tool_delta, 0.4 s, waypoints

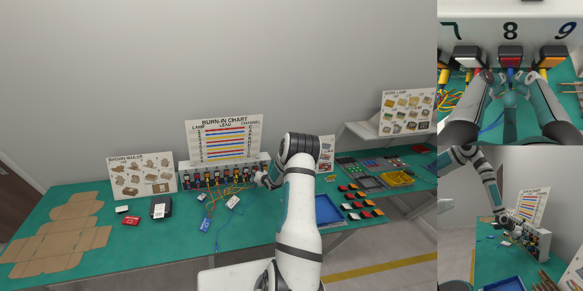R 255 867 710, -11 68 73, 66 60 -45, 22, tips 0 -17 147, 15 -4 146, 12 14 143, 12 -17 93, -16 -6 142. Base. Camera 1010, 0 64 77, 100 0 0

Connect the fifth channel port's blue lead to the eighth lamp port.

R500499494500500500501t500500500i500499500m501500501r501499500l499500500 B500500500
